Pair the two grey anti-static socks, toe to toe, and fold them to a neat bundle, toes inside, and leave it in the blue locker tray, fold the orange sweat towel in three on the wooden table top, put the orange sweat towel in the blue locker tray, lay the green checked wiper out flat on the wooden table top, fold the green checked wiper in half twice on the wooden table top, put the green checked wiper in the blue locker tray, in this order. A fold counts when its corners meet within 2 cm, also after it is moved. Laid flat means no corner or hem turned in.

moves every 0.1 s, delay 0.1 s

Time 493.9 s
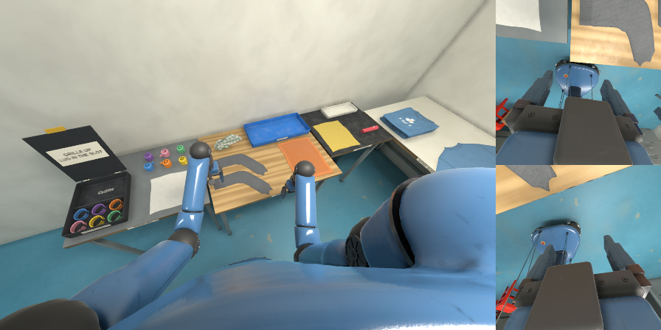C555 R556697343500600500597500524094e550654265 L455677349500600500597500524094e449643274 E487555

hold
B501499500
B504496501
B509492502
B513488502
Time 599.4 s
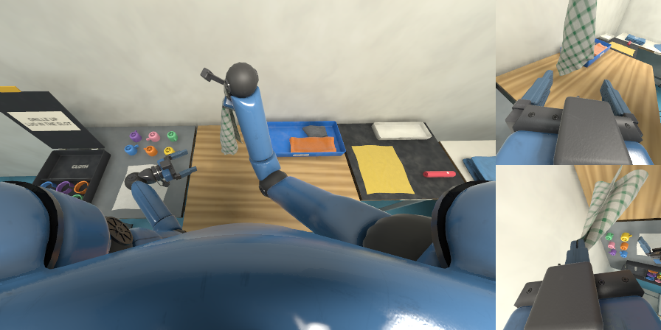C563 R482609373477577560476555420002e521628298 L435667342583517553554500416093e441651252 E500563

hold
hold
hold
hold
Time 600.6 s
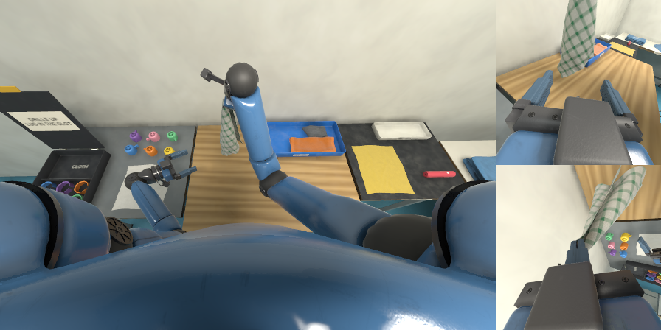C563 R482609373477577560477555420002e521628298 L435667342583517553554500416093e441651252 E500563

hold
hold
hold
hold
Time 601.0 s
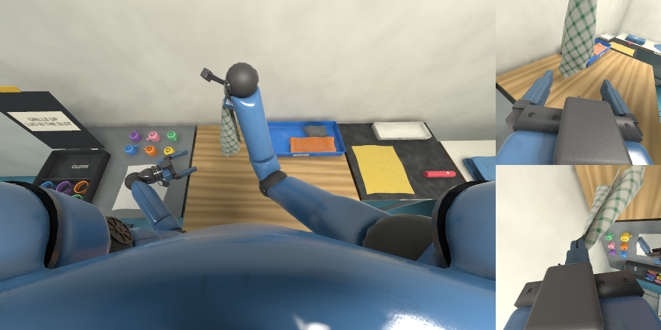C563 R482609373477577560477555420002e521628298 L435667342583517553554500416093e441651252 E500563

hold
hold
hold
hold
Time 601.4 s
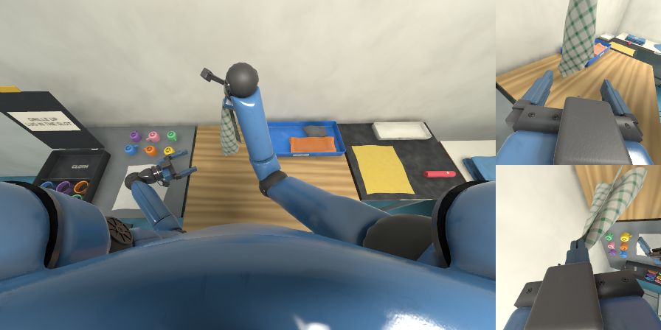C563 R482609373477577560477555420002e521628298 L435667342583517553554500416093e441651252 E500563

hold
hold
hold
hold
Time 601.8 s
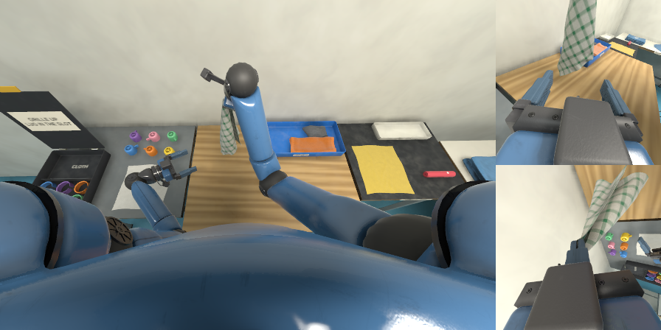C563 R482609373477577560477555420002e521628298 L435667342583517553554500416093e441651252 E500563

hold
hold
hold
L507501501495492503460
L513503503490484506460
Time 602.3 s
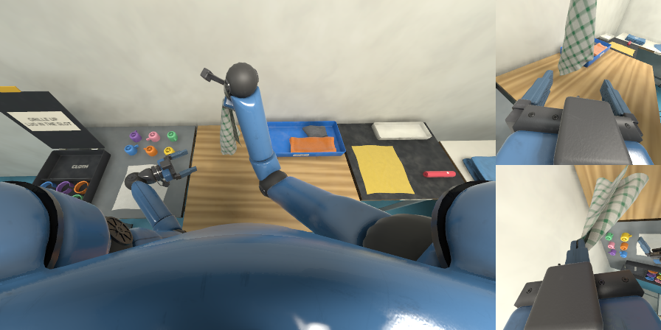C563 R482609373477577560477555420002e522628298 L435667342582518555555500417093e443651250 E500563

L519504502486478509460
L521505501483474511460
L521505500482473511460
L519505500484473511468
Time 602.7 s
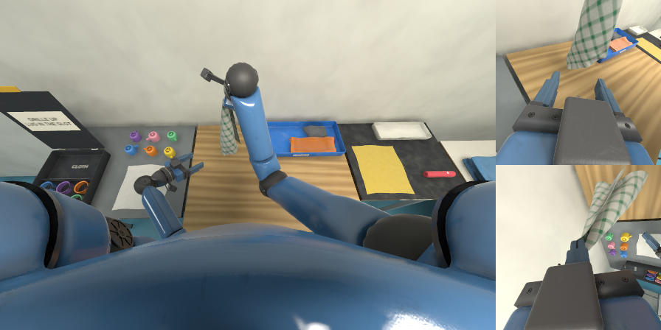C563 R482609373477577560477555420002e521628299 L443669343555543571581492442055e455650232 E500563

L519504501489476509500
R499500500 L520504501493479506500
L521504500495481505500
L523504501499482505500
